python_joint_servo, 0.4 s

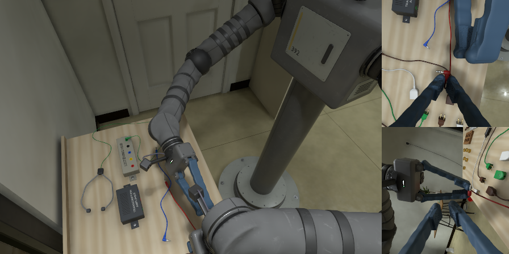R joints 58 6 -63 64 -67 50 -20, 595 232 201, 0 99 -14, 36 -13 -92, 14. L joints 89 47 -92 78 -109 94 -96, 628 294 150, 6 -21 -98, -99 13 -8, 4. Camera 723 413 784, -28 -56 -78, -89 45 0
right.servo_j([1.012, 0.100, -1.106, 1.112, -1.175, 0.865, -0.345])
right.gripper.move(0.014)
left.servo_j([1.554, 0.820, -1.607, 1.355, -1.908, 1.635, -1.682])
left.gripper.move(0.004)

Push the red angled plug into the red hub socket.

right.servo_j([1.021, 0.041, -1.106, 1.035, -1.173, 0.867, -0.374])
left.servo_j([1.618, 0.879, -1.624, 1.366, -1.822, 1.645, -2.436])
left.gripper.move(0.001)
